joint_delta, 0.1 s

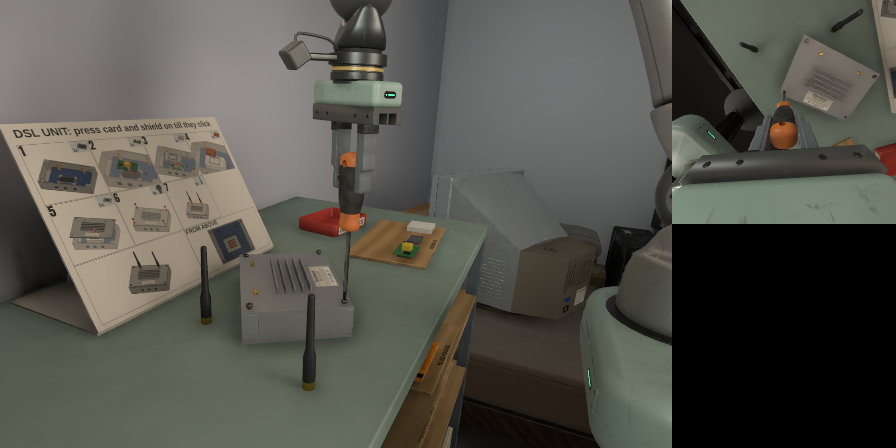R joints 40 20 68 112 -21 62 -28, 445 126 217, 0 0 -100, 91 -42 0, 31. Torso joints 477. Base. Camera 228 651 322, 39 -88 -28, -91 -42 4

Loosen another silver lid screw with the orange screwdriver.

R544548574502444516261491 T498
